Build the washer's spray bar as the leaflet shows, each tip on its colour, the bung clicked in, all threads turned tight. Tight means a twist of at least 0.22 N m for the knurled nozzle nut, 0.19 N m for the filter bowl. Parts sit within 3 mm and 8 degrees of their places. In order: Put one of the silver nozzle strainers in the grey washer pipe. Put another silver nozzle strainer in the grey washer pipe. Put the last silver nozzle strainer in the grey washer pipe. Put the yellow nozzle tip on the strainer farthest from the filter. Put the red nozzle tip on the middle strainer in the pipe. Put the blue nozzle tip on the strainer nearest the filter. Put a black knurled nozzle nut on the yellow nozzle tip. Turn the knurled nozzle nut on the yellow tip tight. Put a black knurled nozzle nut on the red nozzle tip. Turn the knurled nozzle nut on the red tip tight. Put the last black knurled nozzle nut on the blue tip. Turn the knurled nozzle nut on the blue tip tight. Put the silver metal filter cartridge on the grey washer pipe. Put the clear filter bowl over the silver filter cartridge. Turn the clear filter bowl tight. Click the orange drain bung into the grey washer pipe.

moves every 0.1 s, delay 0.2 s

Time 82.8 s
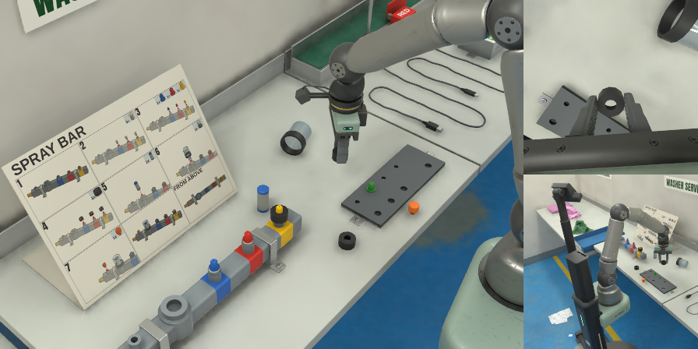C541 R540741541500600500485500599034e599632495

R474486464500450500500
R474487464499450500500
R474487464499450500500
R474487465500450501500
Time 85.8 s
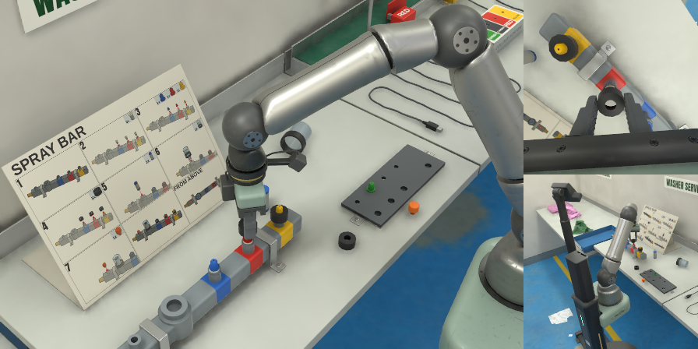C541 R494731477500600500517500402034e577643500

R500510499
hold
hold
R500503501499522500500
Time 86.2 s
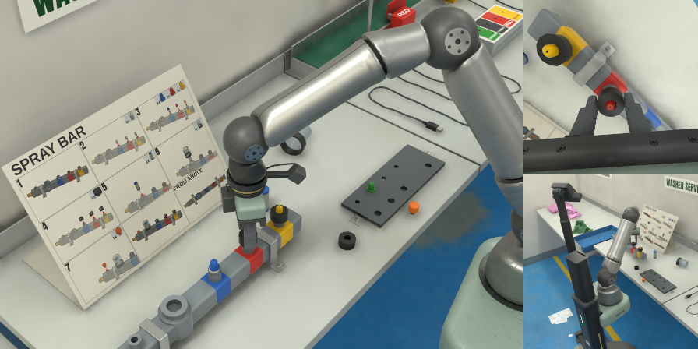C541 R494736476500600501517501402034e574646503

R500503502499544500500
R499502501500551500500
R498500500501552500500
R498500499500552500500
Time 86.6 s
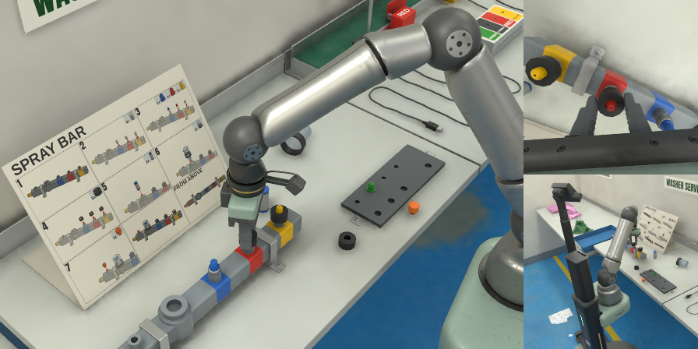C541 R494737477500600499484499401034e575645500

R498500498500548500500
R499500498501530500500
R499500497501506500500
R500500498500479500500
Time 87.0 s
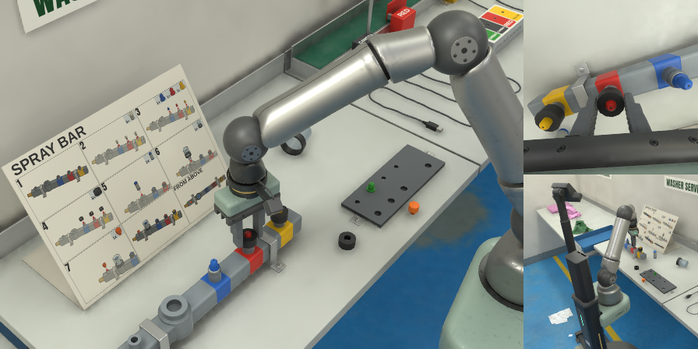C541 R494737477500600500416500445034e575642494

R501500498500458500500
R502500499500449500500
R502500500500447499500
R501500500500446499500
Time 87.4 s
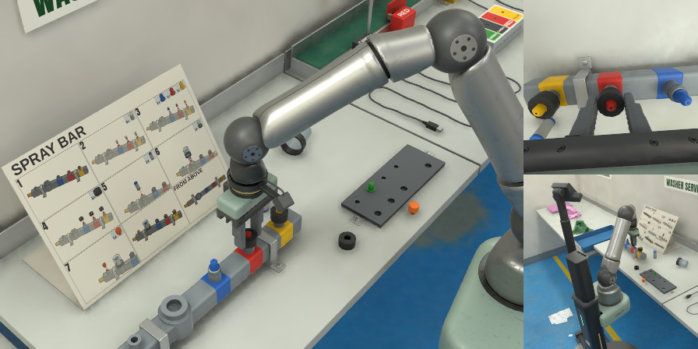C541 R494737477499600500443500418034e575643496

R500500501500450500500
R500500500500469500500
R500500499
hold
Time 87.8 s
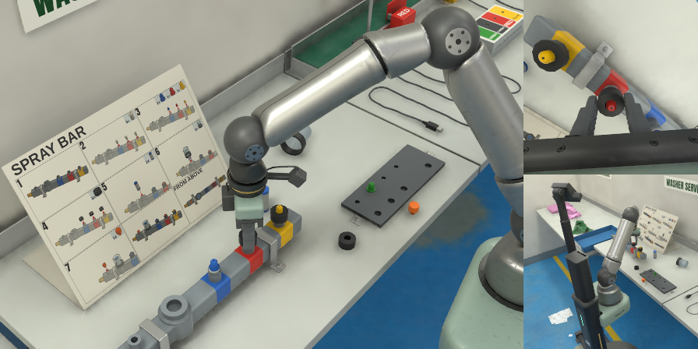C541 R494737477500600500514500401034e575645502

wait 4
R499499500
hold
hold
R500500499500523500500
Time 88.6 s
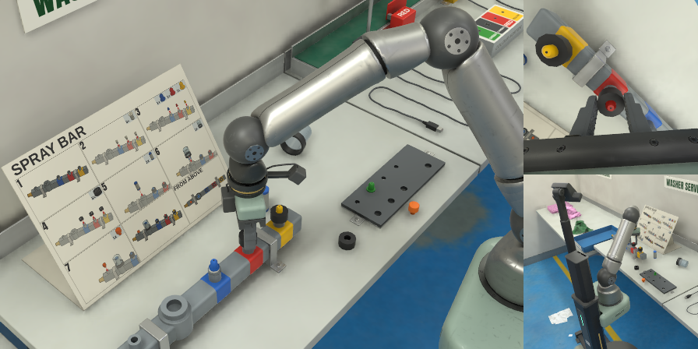C541 R494736477500600500517500401034e574646503

R500500499500546500500
R500500499500553500500
R500500500500553500500
R500500500500554500500
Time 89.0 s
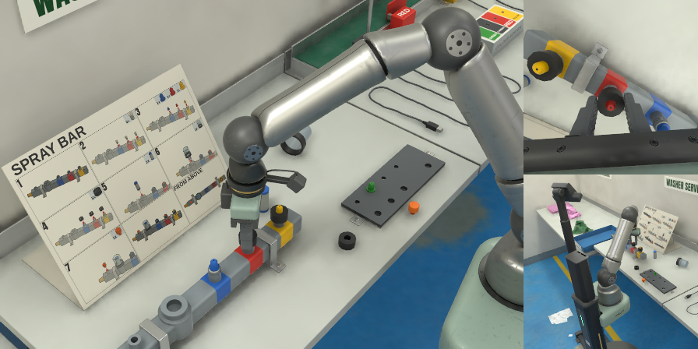C541 R494736477500600500482500402034e575644500

R500500500500554500500
R500500500500554500500
R500500499500554500500
R500500499500553500500
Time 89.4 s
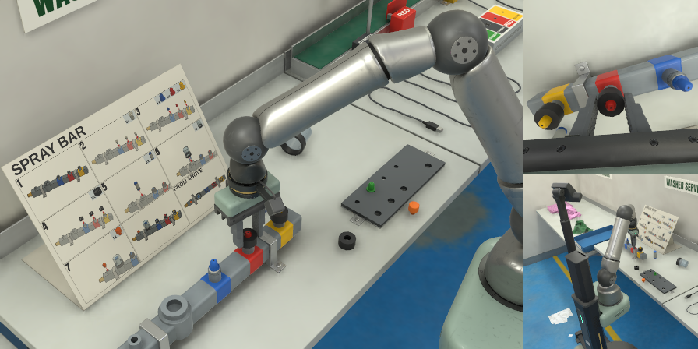C541 R494737477500600500415500447034e575642493

R500500499500553500500
R500500499500554500500
R500500499500554500500
R500500499500554500500
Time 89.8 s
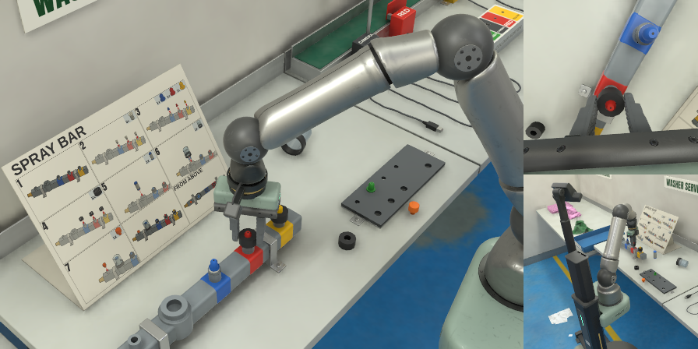C541 R494737477500600500404500527034e576641487

R500500499500554500500
R500500499500553500500
R500500499500553500500
R500500499500554500500
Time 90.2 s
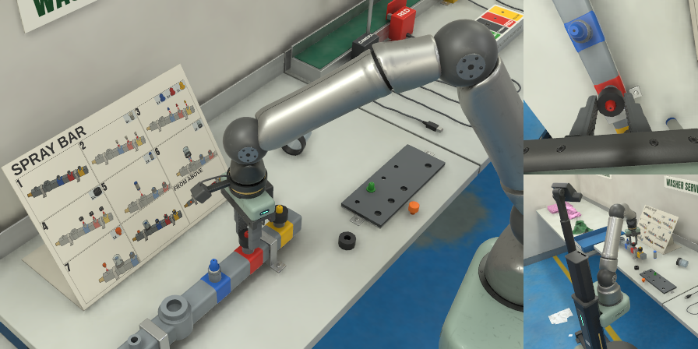C541 R494737477500600500447500585034e576640482

R500500499500554500500
R500500499500554500500
R500500499500554500500
R500500499500554500500
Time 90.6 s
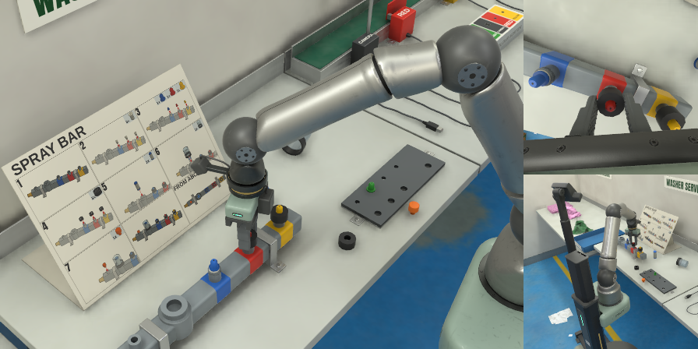C541 R494737477500600500536500593034e576640477

R500500499500554500500
R500500499500554500500
R500500499500553500500
R500500499500554500500
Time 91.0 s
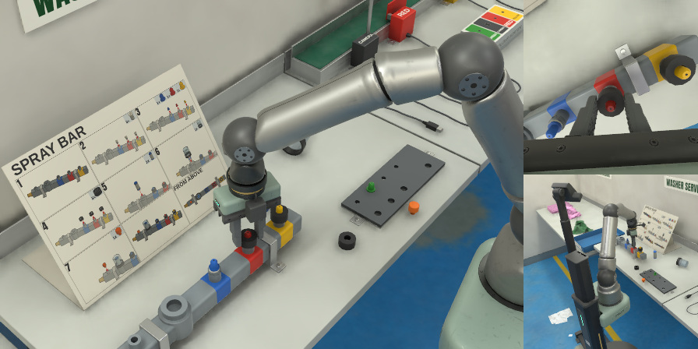C541 R494737477500600500589500545034e575640473

R500500499500554500500
R500500499500554500500
R500500499500554500500
R500500499500554500500
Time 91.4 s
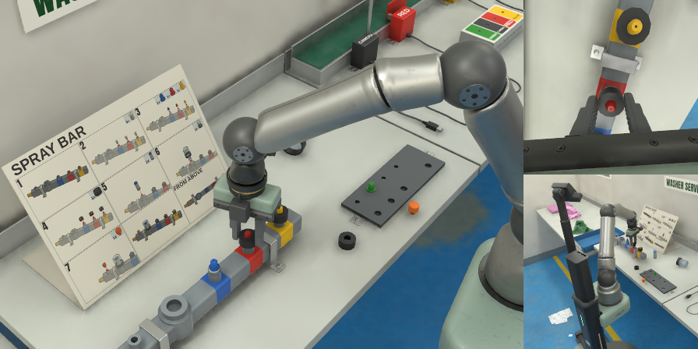C541 R494737477500600500589500455034e575640468

R500500499500551500500
R500500499500540500500
R499500499500528500500
R500500499500523500500
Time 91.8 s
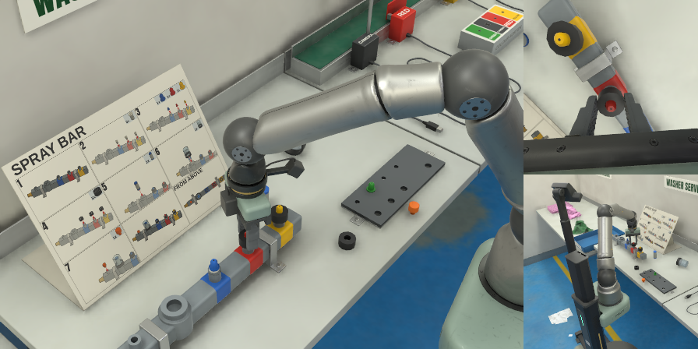C541 R494737477500600500528500404034e575641463

R500500499500522500500e498505484
R500500500500519500500e496510470
R500500499500511500500
hold
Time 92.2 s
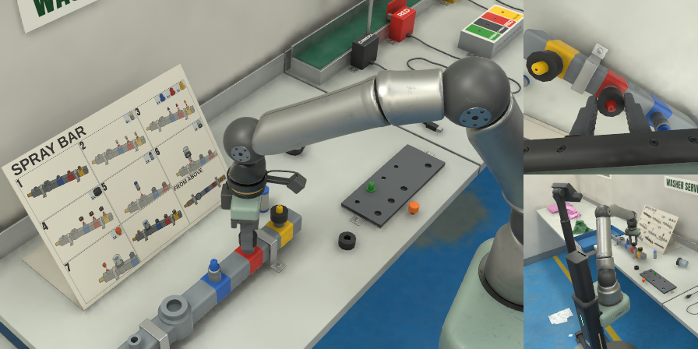C541 R494737477500600500488500401034e575642458

hold
R500499499500499500515
hold
R500500500
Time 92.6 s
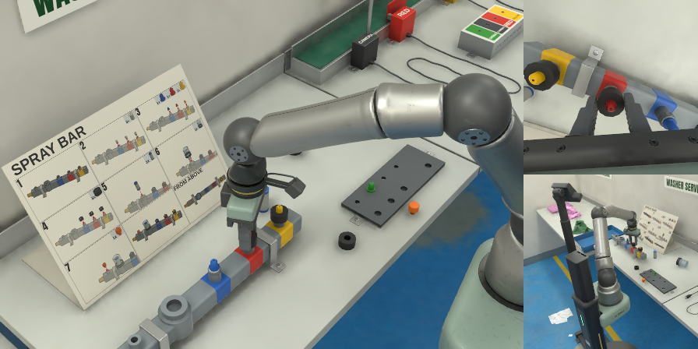C541 R494737477500600500478500402034e574644453

hold
R500501501500495500500
R500500500500475500500
R500500500500455500500
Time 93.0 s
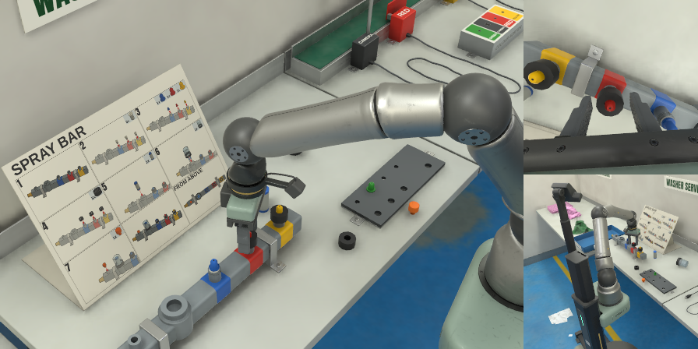C541 R494737477500600500479500402049e574644453

R500500500500447500500
R500499500500446500500
R500500500500446500500
R500500500500446500500
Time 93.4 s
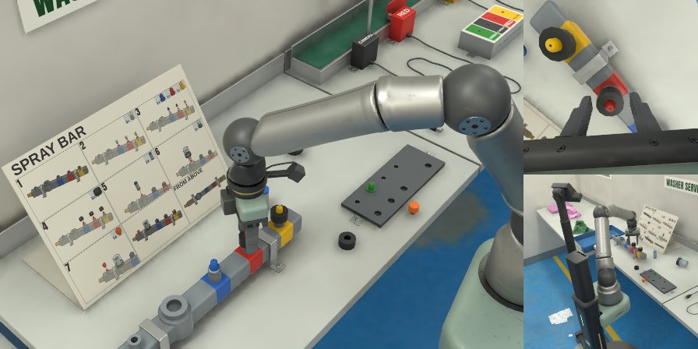C541 R494737476500600500536500407049e575642457

R500500500500447500500
R500500500500447500500
R500500500500446500500e500498508
R500500500500446500500
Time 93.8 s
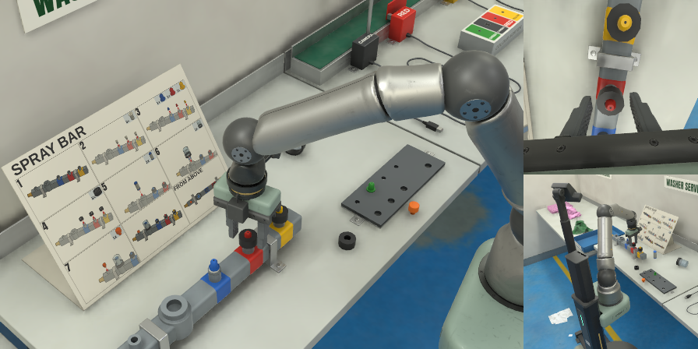C541 R494737476500600500589500455049e575641463

R500500500500446500500
R500500501500446500500
R500500500500447500500
R500500500500447500500
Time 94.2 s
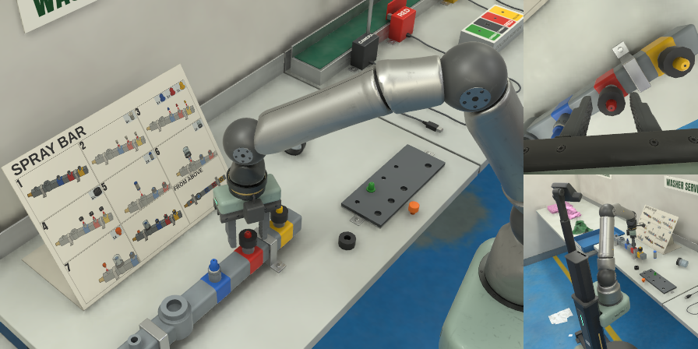C541 R494737477500600500589500545049e575640468

R500500500500446500500
R500500500500446500500
R500500500500446500500
R500500500500446500500
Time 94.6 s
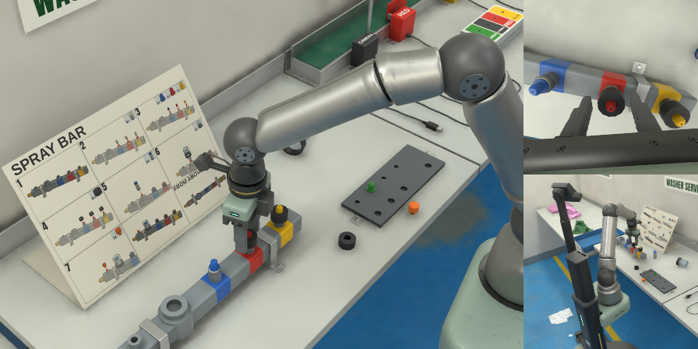C541 R494737477500600500527500596049e576640473

R500500500500447500500
R500500500500447500500
R500500500500446500500
R500500500500446500500
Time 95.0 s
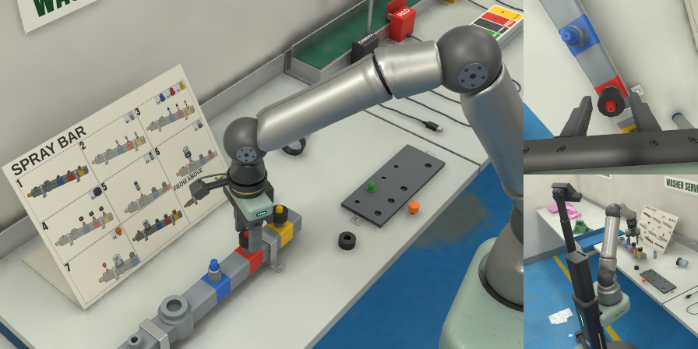C541 R494737477500600500447500585049e576640478

R500500500500447500500
R500500500501446500500
R500500500500446500500
R500500500500446500500e500502509
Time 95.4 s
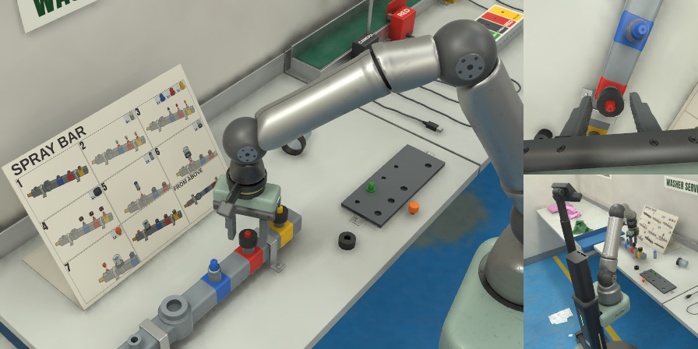C541 R494737477500600500402500518049e575640483

R500500500500446500500
R500500499500447500500
R500500501500447500500
R500500500500446500500
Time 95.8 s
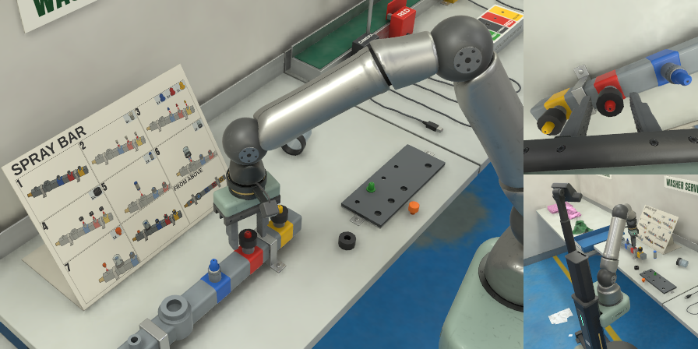C541 R494737476500600500421500438049e575641488

R500500500499446500500
R500500500499452500500e498506520
R500500500500472500500
R500500500500491500500
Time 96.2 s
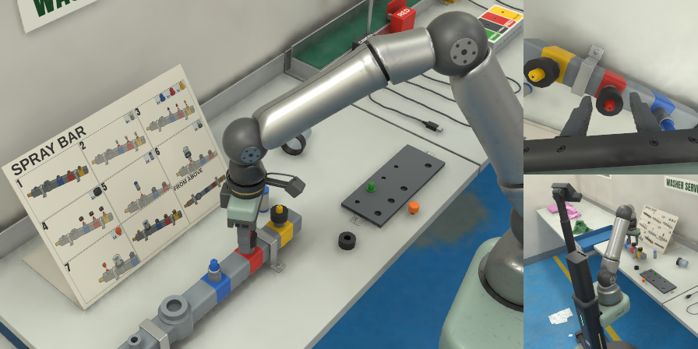C541 R494737477500600500492500400049e575643494

hold
hold
R500500500500501500477
R500500500
